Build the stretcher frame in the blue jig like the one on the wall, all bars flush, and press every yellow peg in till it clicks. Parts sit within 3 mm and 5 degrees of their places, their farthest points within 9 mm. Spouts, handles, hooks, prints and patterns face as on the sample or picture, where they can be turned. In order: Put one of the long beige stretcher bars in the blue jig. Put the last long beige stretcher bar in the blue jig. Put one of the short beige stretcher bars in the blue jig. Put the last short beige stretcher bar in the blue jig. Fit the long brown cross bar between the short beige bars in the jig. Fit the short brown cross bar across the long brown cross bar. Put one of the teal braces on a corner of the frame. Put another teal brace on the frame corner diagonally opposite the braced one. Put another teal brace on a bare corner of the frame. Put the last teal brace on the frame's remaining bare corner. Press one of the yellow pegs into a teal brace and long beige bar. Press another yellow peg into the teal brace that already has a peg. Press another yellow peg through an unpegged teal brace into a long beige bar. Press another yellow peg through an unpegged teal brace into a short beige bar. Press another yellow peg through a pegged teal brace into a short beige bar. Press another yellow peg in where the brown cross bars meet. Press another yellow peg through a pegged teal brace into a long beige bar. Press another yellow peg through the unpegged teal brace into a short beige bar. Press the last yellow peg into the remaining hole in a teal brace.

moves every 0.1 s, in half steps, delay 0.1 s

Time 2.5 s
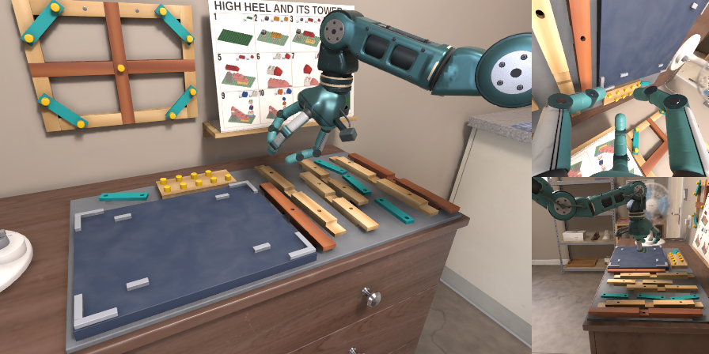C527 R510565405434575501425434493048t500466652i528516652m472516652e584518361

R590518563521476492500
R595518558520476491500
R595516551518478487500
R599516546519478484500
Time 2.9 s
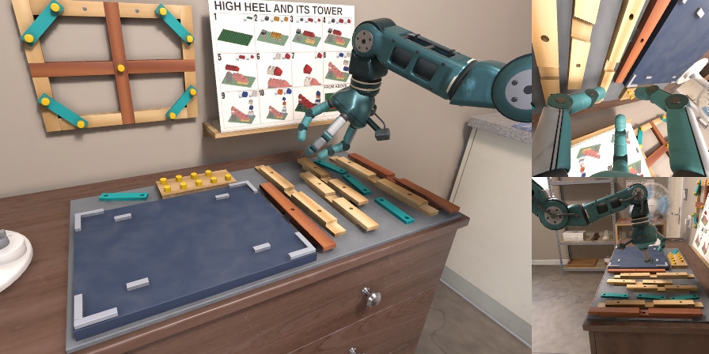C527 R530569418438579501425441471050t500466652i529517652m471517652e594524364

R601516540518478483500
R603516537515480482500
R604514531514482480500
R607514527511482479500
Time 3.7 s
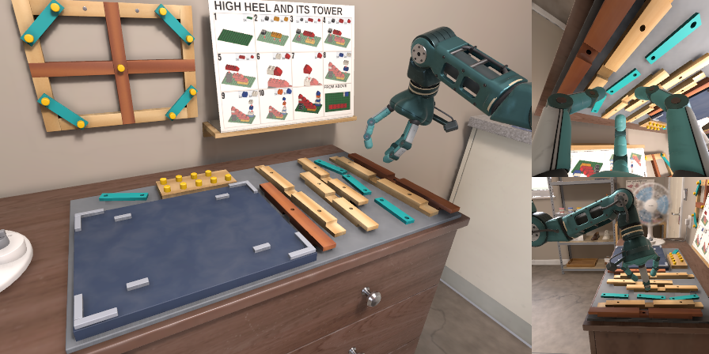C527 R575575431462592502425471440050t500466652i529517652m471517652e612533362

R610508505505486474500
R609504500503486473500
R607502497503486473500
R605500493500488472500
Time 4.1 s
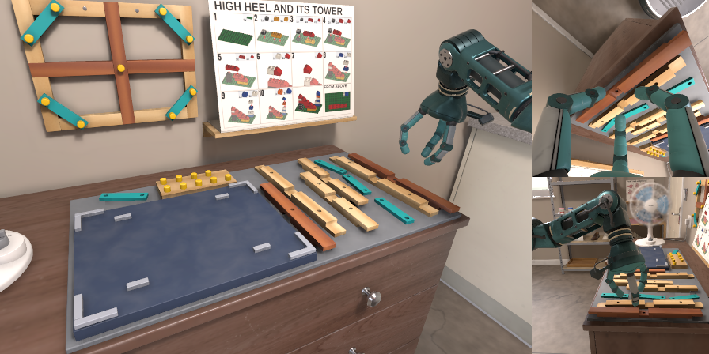C527 R598576431479598502428486432050t500466652i529517652m471517652e619536359

R596500490499490475500
R582498489498492478500
R562498491500494484500
R543498493500496488500
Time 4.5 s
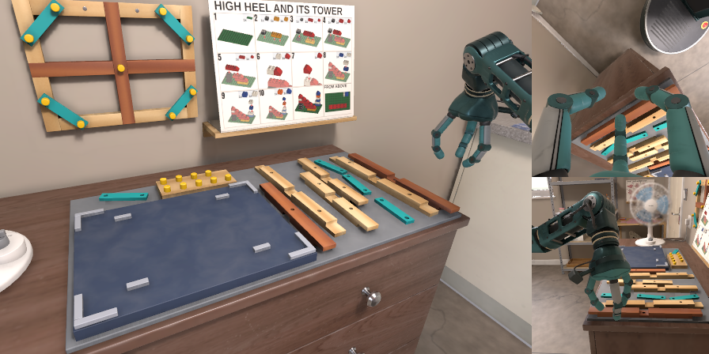C527 R618576429496600500432497427050t500466652i529517652m471517652e624539356

R523498496499496494500
R508498498498498497500
hold
hold
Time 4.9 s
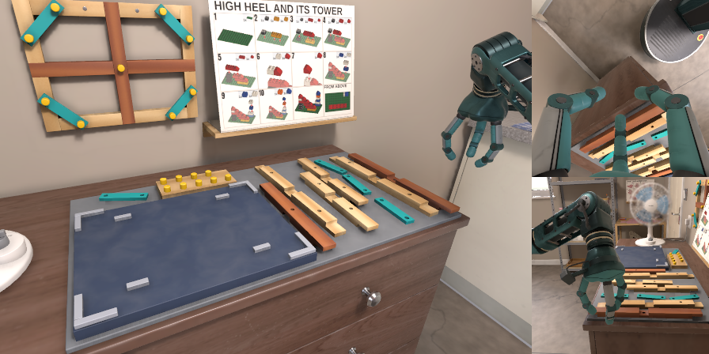C527 R622576428500600500433500426050t500466652i529517652m471517652e625539355

hold
R500500500 B500500505
B500500514
B500500525
R497500499 B500500534
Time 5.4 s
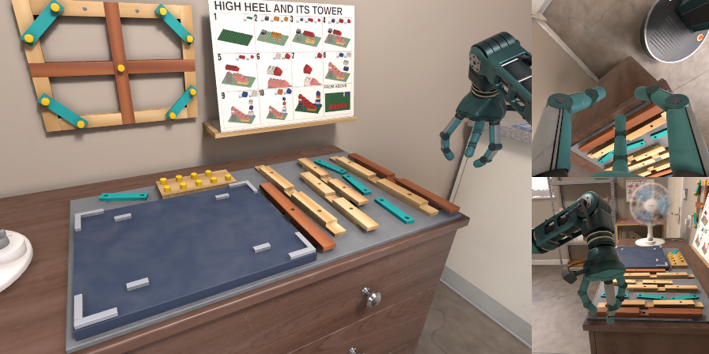C527 R621576428500600499434499425050t500466652i529517652m471517652e625539354

B500500542
R497500499 B500500550
B500500558
B500500565
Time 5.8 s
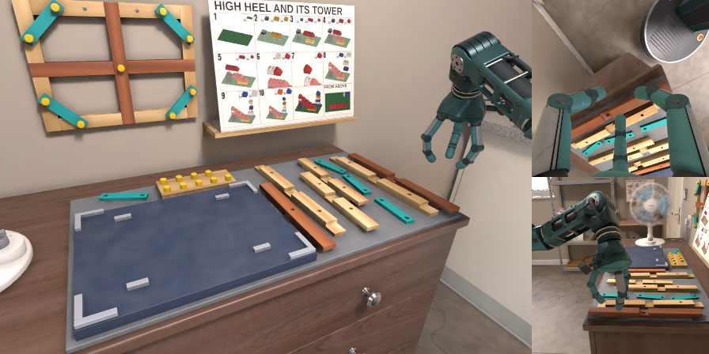C527 R606576424500600499443500418050t500466652i529517652m471517652e619539352

B500500570
B500500575
R499500498 B500500580
B500500583
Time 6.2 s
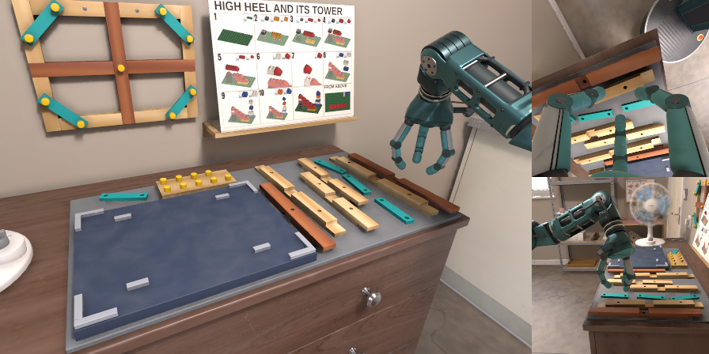C527 R583576414500600499461500408050t500466652i529517652m471517652e610539345

R499500498 B500500585
B500500585
B500500584
B500500583
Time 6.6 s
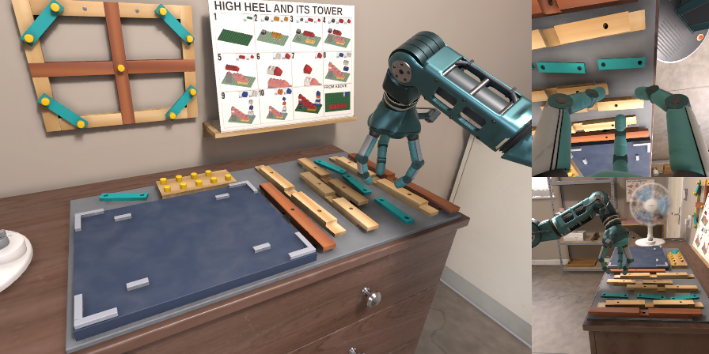C527 R558576395500600500485500401050t500466652i529517652m471517652e601539335

B500500581
B500500577
B500500572
B500500567
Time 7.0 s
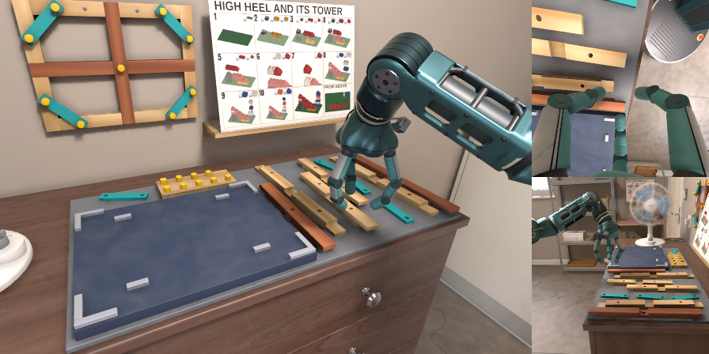C527 R540576372500600500508500400050t500466652i529517652m471517652e596539324

B500500560
R501500502 B500500552
B500500545
B500500536
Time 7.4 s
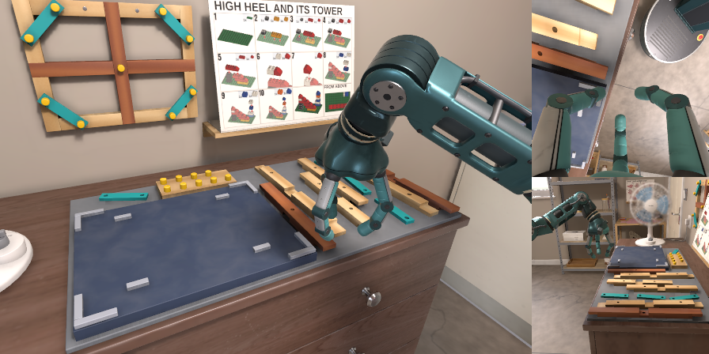C527 R530576352500600500526500403050t500466652i529517652m471517652e593539315

B500500526
R501500502 B500500516
R500500504 B500500508
B505500502
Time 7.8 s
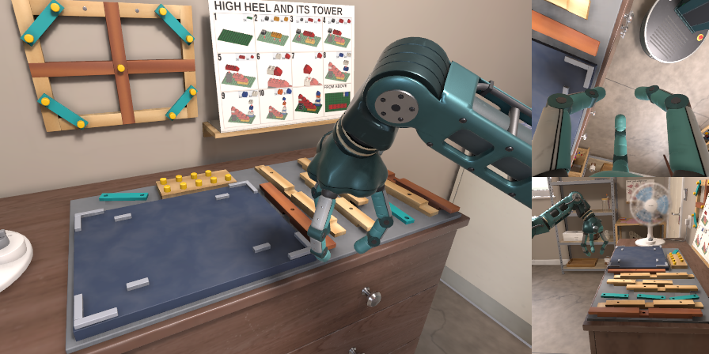C527 R526576342500600500534500406050t500466652i529517652m471517652e593539310

B514500499
B527500499
B538500500
R491504496 B548500500
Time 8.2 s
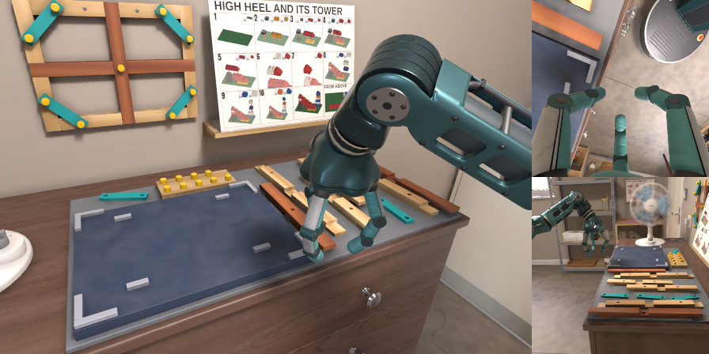C527 R522575342500600499534500406050t500466652i529517652m471517652e587539309

B555500500
B562500500
B567500500
B568500500
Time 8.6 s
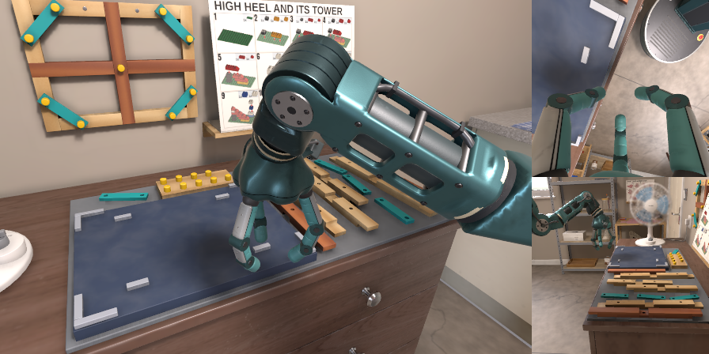C527 R499576337500600500534500406050t500466652i529517652m471517652e566539304

B568500500
B567500500
B565500499
B559500499
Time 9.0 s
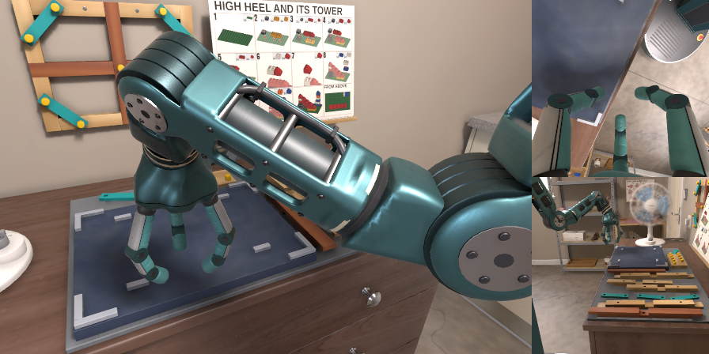C527 R471576331500600500534500406050t500466652i529517652m471517652e538539299

B551500500
B542500500
B532500500
R505496501501500502500 B521500500
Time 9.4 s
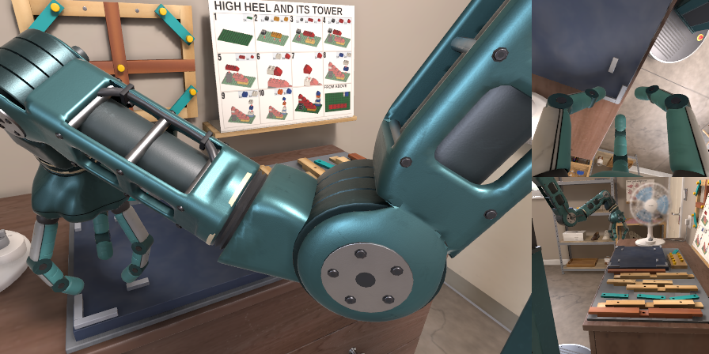C527 R449576326501600500534499406050t500466652i529517652m471517652e516539294

R505498501
B501500495
B499500486
B500500474
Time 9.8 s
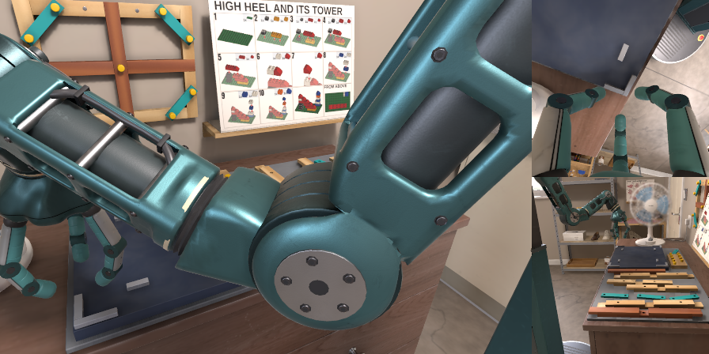C527 R444576326500600500534500406050t500466652i529517652m471517652e511539293

R498500501 B500500464
B500500453
B500500444
R502500503 B501500436
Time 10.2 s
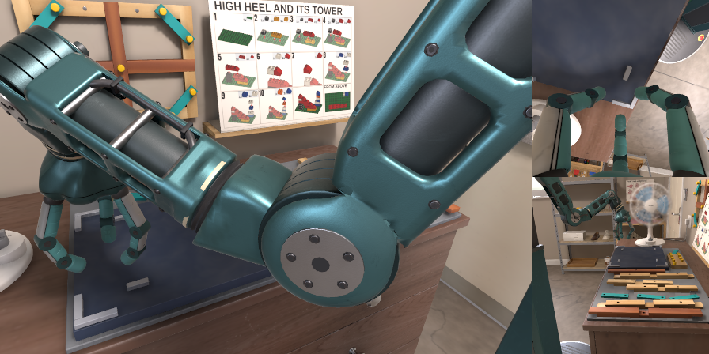C527 R449576337500600500524500403050t500466652i529517652m471517652e512539298

B500500430
B500500424
B500500421
R500500500500502500500 B500500419
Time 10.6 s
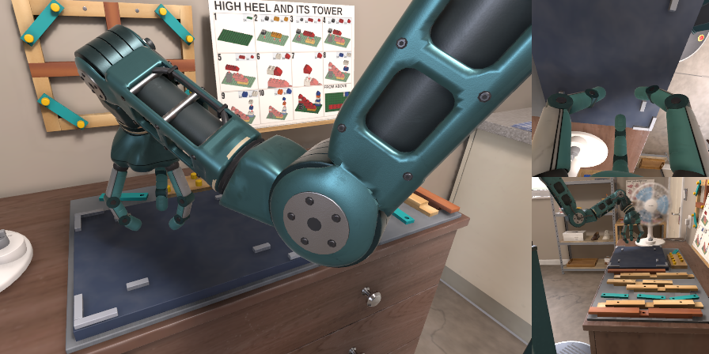C527 R461576360500600500504500400050t500466652i529517652m471517652e515539309

B500500417
B500500416
B500500419
B500500424
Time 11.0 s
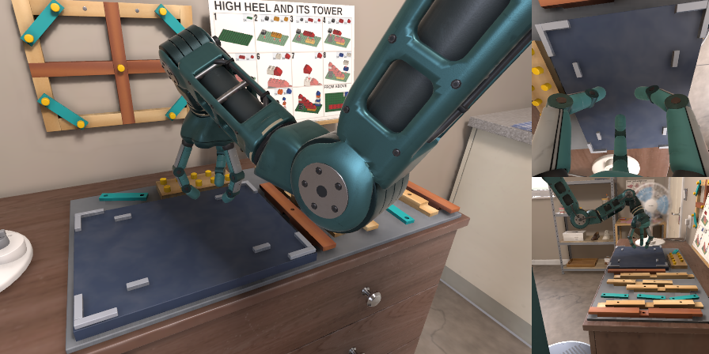C527 R481576382500600500480500402050t500466652i529517652m471517652e521539320

B500500429
B500500435
B500500443
B500500453
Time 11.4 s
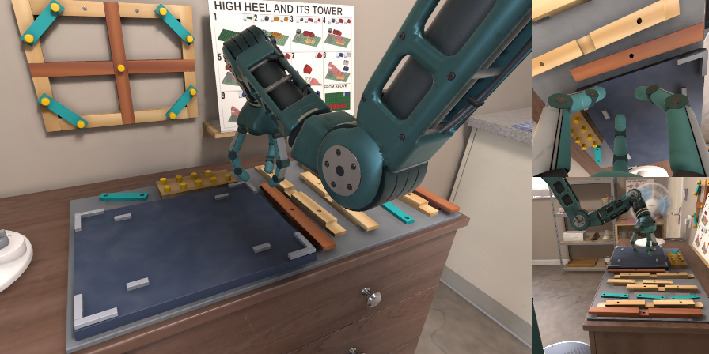C527 R503576398500600500460500408050t500466652i529517652m471517652e529539329

R499500498 B500500462
B500500472
R497500499500498500500 B500500483
R496500498
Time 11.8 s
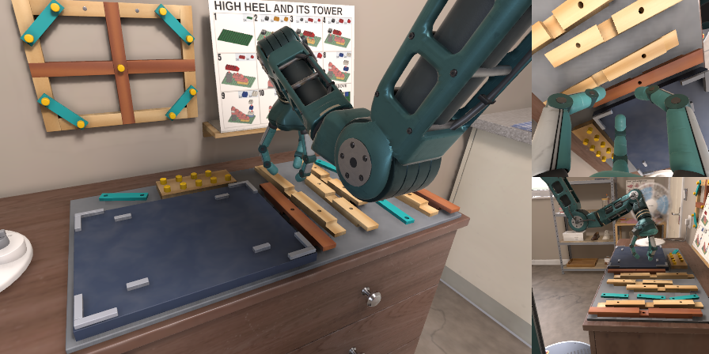C527 R516576404500600500449500414050t500466652i529517652m471517652e534539332

hold
hold
hold
hold
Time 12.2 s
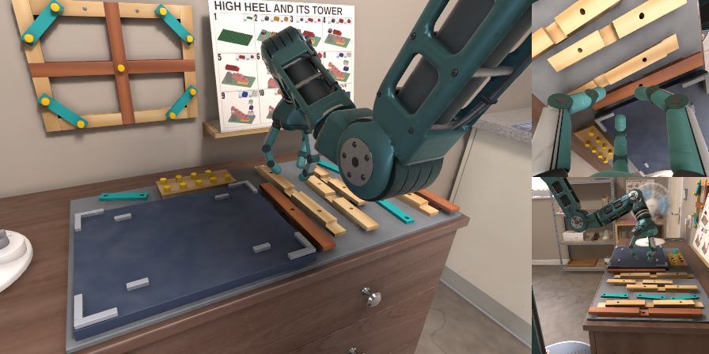C527 R516576404500600500449500414050t500466652i529517652m471517652e534539333

R499502498500504500500
R496506498499508503500
R494510497498514504500
R494514497498518504500
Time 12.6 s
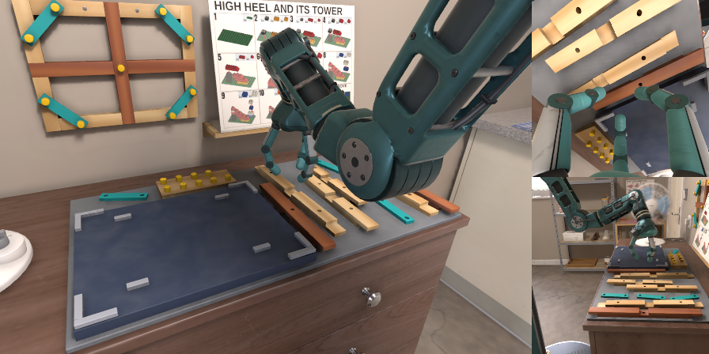C527 R516577404499600500446499416050t500466652i529517652m471517652e534539332

R490518494496524505500
R489520493496528505500
R487522494494532506500
R487524494494532506500
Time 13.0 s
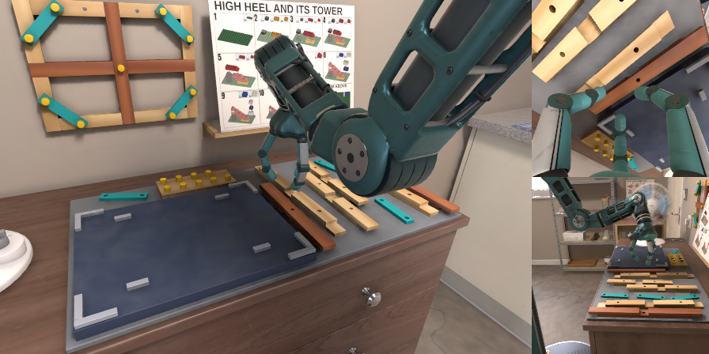C527 R514581403495600497432495427050t500466652i529517652m471517652e533539334

R487524494494532506500
R489522493494530506500
R490518494496526505500
R492514495495520503500
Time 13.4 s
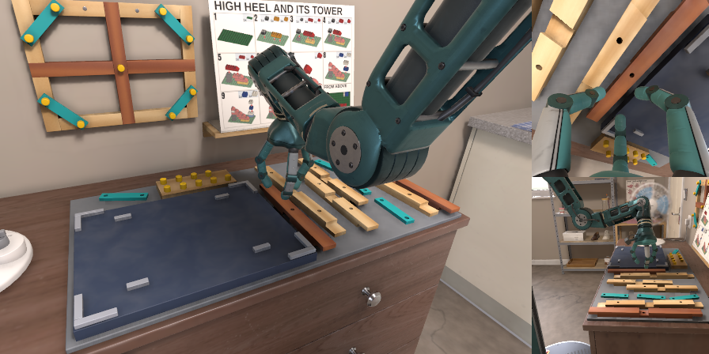C527 R511586401490599495417489445050t500466652i529517652m471517652e531537336

R495510496497514502500
R496506498497510502500
R497504499
hold
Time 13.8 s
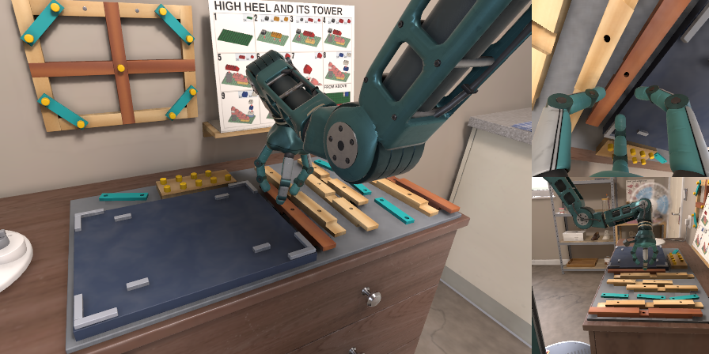C527 R510588401488599493413486453050t500466652i529517652m471517652e531536337

hold
hold
R500506500
R503512501
R502514499
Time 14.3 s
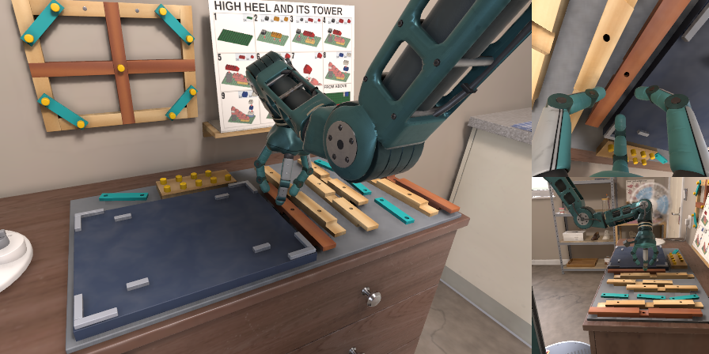C527 R510589401488599493413486453050t500466652i529517652m471517652e531536338

R503512501
R508508505
R514502508
R518500510
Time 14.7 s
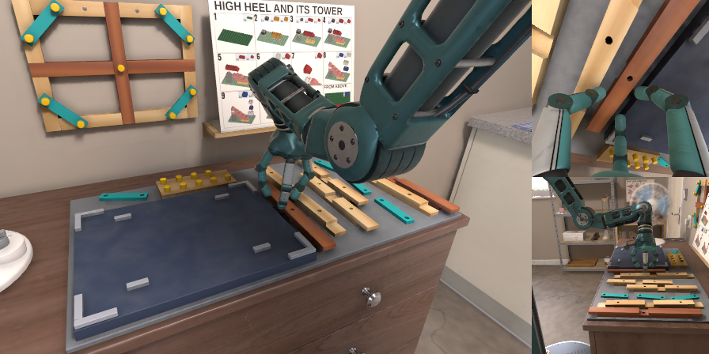C527 R511591401488599493413486453050t500467652i529517652m471517652e531536338

R517498509
R510490506
R505482501502500499500t500499501
R515482503506496494500
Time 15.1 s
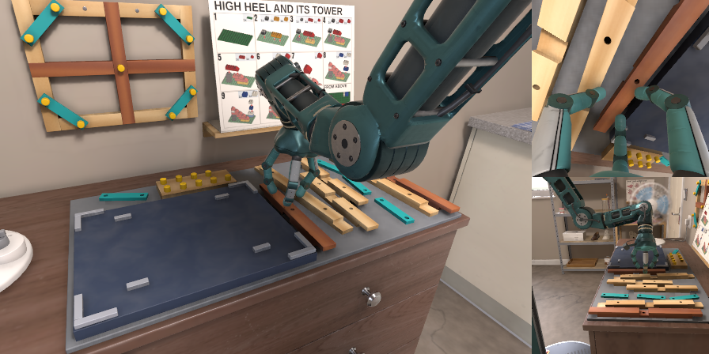C527 R514589403488599493413486453050t500466652i529517652m471517652e532536338

R531490505507494489500
R540496509508492486500
R540498509506492487500
R532500507506494490500
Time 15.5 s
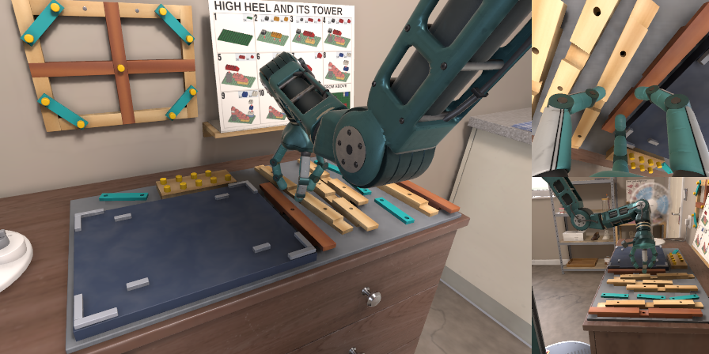C527 R520587404495600498414495449050t500466653i529517652m471517652e533537337

R522500506505496492500
R513500502
hold
hold
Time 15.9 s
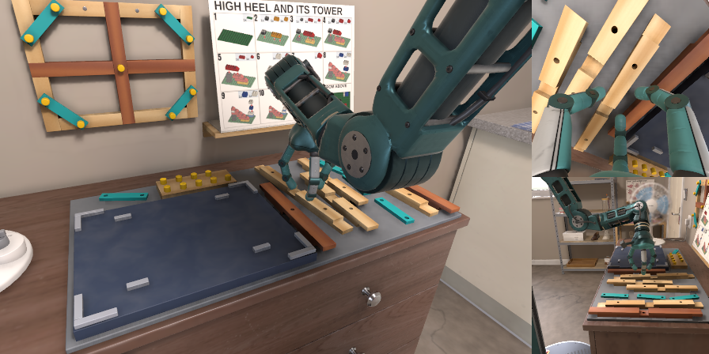C527 R525587405500600500415500447050t500466653i529517652m471517652e535538335

hold
R498510501
R497518502498502501500
R497524499
R499524498500502500500
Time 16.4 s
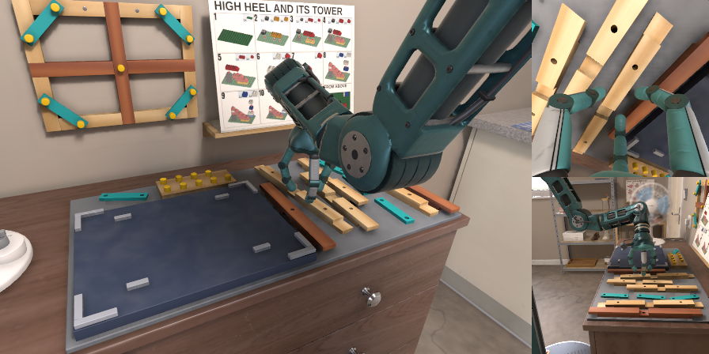C527 R524589405500600500415500447050t500466653i529517652m471517652e535538335

R500522500
R500518500
R500510500
R500504500
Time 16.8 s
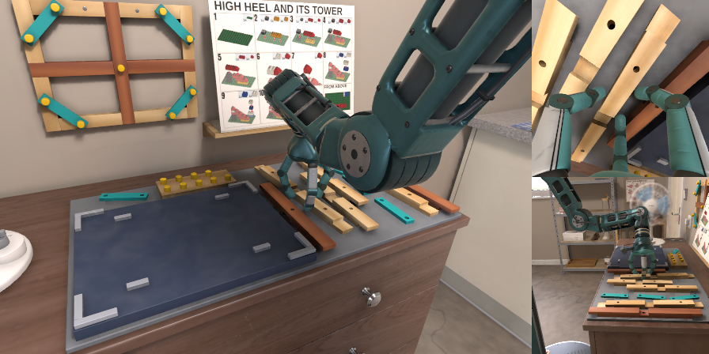C527 R524594405500600500415500448050t500466653i529517652m471517652e535538335

hold
hold
Rt500511499i492495500m508495500
hold
Rt500508500
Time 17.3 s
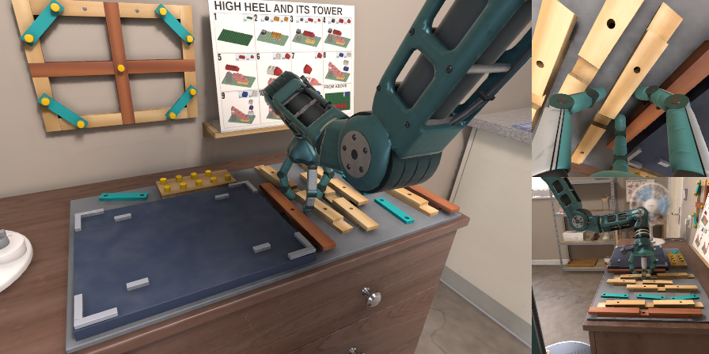C527 R524594405500600500415500448047t500468653i528516653m472516653e535538335

Rt500508499i494496499m506497499
Rt500511498i491495498m508495498
Rt500514496i488493497m510494497
Rt500517495i486492496m512493497
Rt500520493i485492495m513493496
Rt500522490i485491493m513492495
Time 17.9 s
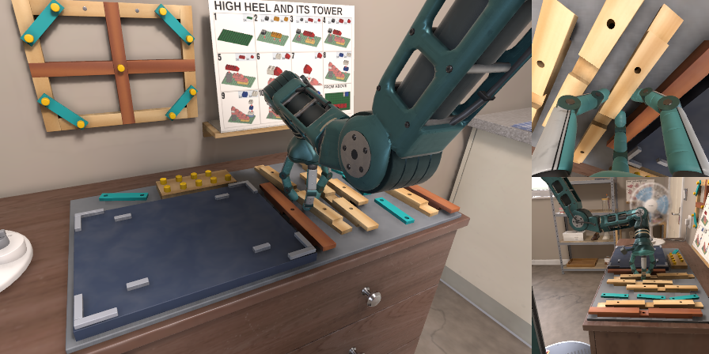C527 R524594405500600500415500448034t500473654i522512654m479512653e535538335

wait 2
R500488500
R500472500
R496452500500496500500
R487442498500490500500
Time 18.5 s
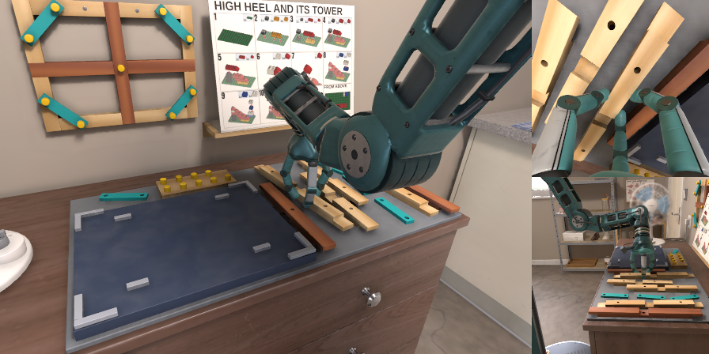C527 R524592405500600500415500448033t500473654i520512653m479512654e535538335

R473450497498480501500
R460468496498470501500
R451484496498464501500
R449494496497462502500
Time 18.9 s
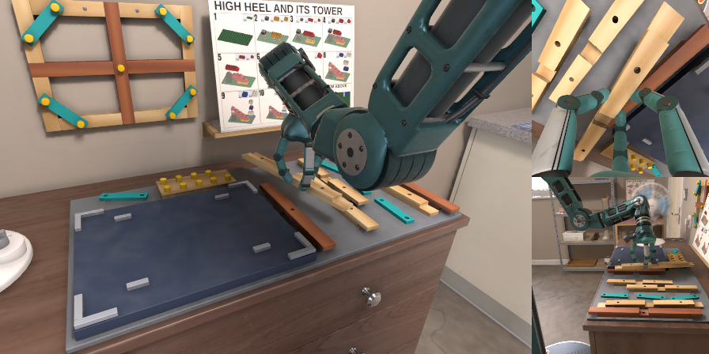C527 R519582405499600499422499437033t500473654i520512653m479512654e533538335

R449498496498462504500
R451500496498464504500
R450500495499464503500
R450498495499462503500
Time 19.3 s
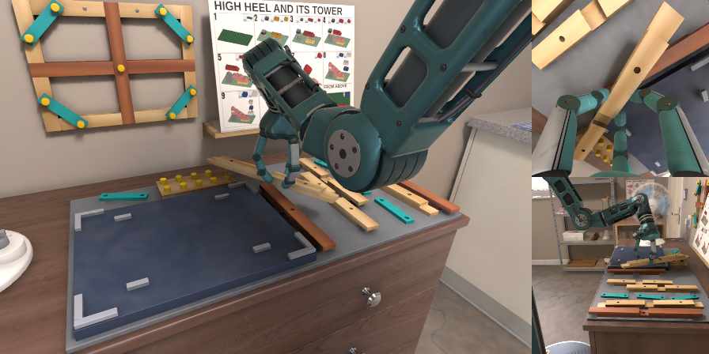C527 R509581404499600497442496418033t500473654i520512653m479512654e530538335

R450500495498462501500
R451500496497464502500
R450500495497464502500
R449498496497464502500
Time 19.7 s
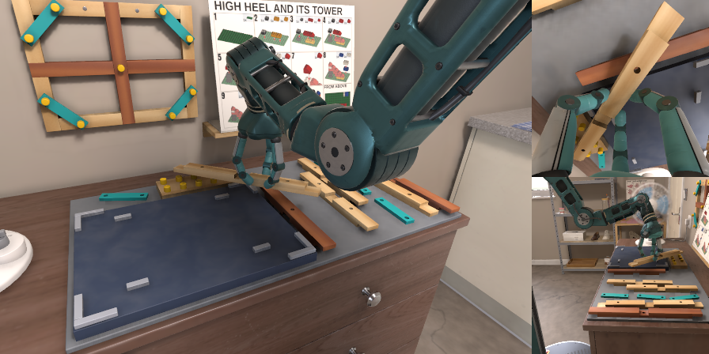C527 R498581403499600495466495406033t500473654i520512653m479512654e527537335

R449498496498464501500
R449498496498462501500
R448500494497462502500
R448500494497464502500
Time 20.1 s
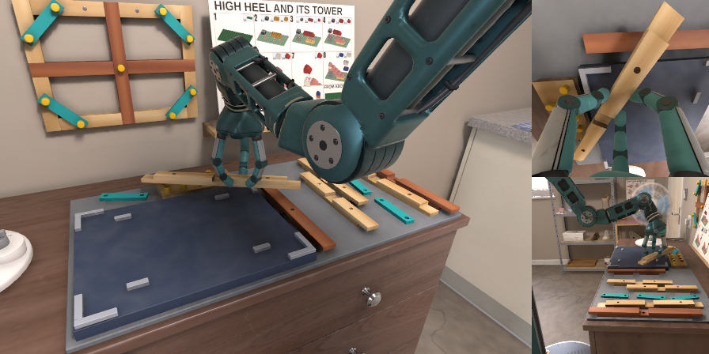C527 R488581402500600492493492401033t500473654i520512653m479512654e524535336

R448500494497464502500
R448500494498464501500
R449498496498464501500
R450500495497466499500
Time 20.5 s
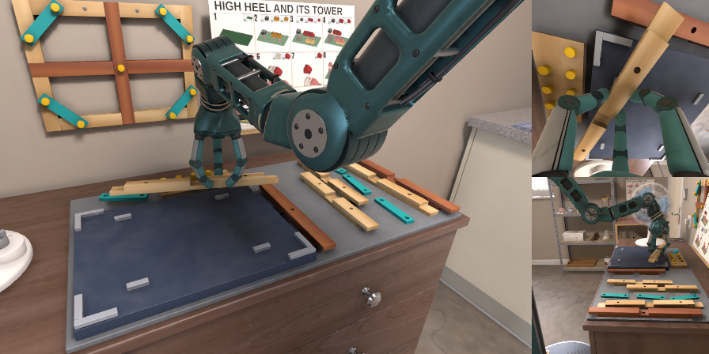C527 R477581401502600490519490402033t500473654i520512653m480512654e519532338

R456502496497470499500
R464506498498476501500
R476508498498482501500
R486510499498490501500
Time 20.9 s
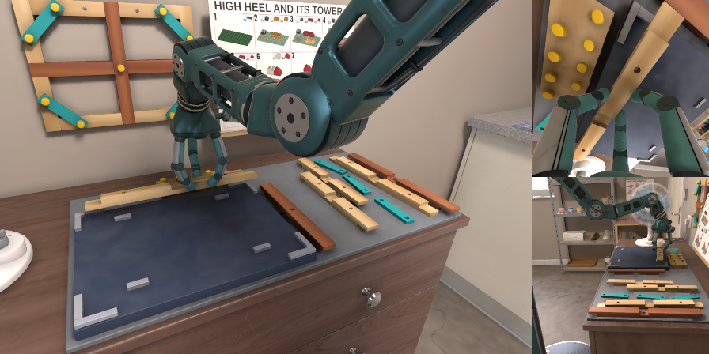C527 R467582400505599489540488409033t500473654i520512653m480512654e515529340

R495508499
hold
R499500498501500502500
hold
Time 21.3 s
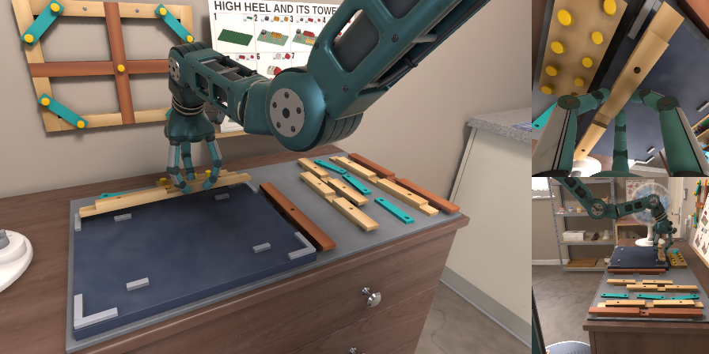C527 R465584400506599489544488411033t500473654i520512653m480512654e514528341

hold
R501506502499500503500
R501512502499500505500
R501516502
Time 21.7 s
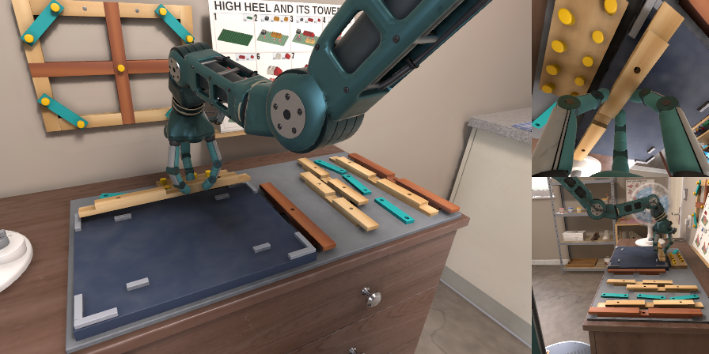C527 R465584400505599489544488411033t500473654i520512653m480512654e514528341

R500514500
R500512500
R500508500
R498504501
